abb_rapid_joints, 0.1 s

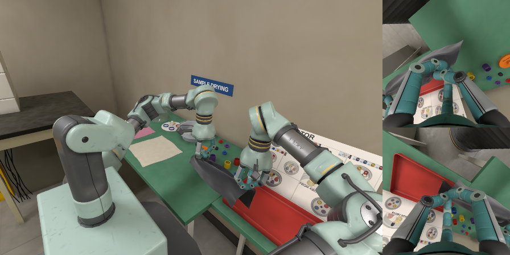R joints 111 27 -79 100 -117 134 118, 438 -95 190, 0 0 -100, 0 100 0, 5, tips 0 4 144, 10 6 140, -12 11 145. L joints 111 30 -80 102 -117 135 116, 437 130 188, 0 -1 -100, 0 100 -1, 8, tips 0 -21 132, 9 0 139, -6 2 137. Torso joints 247. Base. Camera -11 -311 616, 59 68 -44, 76 -65 3
T_ROB_R: MoveAbsJ [110.8,26.9,-78.7,100.4,-117.3,134.3,118.5], vmax, fine, tool0;
T_ROB_R: g_MoveTo 5.2;
T_ROB_R: Set_thumb [0.0,4.2,143.8];
T_ROB_R: Set_index [9.8,5.8,140.0];
T_ROB_R: Set_middle [-12.2,10.6,145.1];
T_ROB_L: MoveAbsJ [111.4,30.0,-79.5,101.5,-117.0,134.8,116.4], vmax, fine, tool0;
T_ROB_L: g_MoveTo 8.1;
T_ROB_L: Set_thumb [0.0,-21.0,132.2];
T_ROB_L: Set_index [8.9,0.0,139.5];
T_ROB_L: Set_middle [-5.8,2.1,137.1];
Set_torso [246.8];
Set_base [0.0,0.0,0.0];

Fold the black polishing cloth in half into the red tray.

T_ROB_R: MoveAbsJ [110.7,26.9,-78.6,100.3,-117.1,134.3,118.4], vmax, fine, tool0;
T_ROB_R: g_MoveTo 13.6;
T_ROB_R: Set_thumb [0.0,23.4,129.1];
T_ROB_R: Set_index [-3.1,-1.9,131.7];
T_ROB_R: Set_middle [14.7,-7.7,124.9];
T_ROB_L: MoveAbsJ [111.4,30.1,-79.6,101.6,-117.0,134.8,116.3], vmax, fine, tool0;
T_ROB_L: g_MoveTo 5.1;
T_ROB_L: Set_thumb [0.0,-20.0,133.2];
T_ROB_L: Set_index [-5.9,3.0,130.3];
T_ROB_L: Set_middle [4.8,2.8,131.5];
Set_base [-1.0,6.6,0.0];
